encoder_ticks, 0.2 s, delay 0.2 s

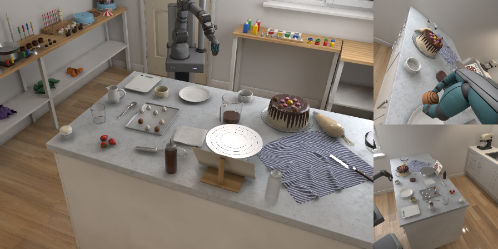R joints -22 9 5 88 3 46 -6, 488 240 247, 0 0 -100, 85 53 0, 13, tips 13 21 104, 13 56 105, 6 38 54. Torso joints 576. Base. Camera 2608 139 1162, -82 -3 -57, -4 100 1
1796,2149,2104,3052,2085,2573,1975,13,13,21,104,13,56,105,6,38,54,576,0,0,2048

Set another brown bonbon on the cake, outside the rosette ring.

1796,2149,2104,3052,2085,2573,1975,0,12,28,103,13,50,104,6,37,54,576,42,124,1998
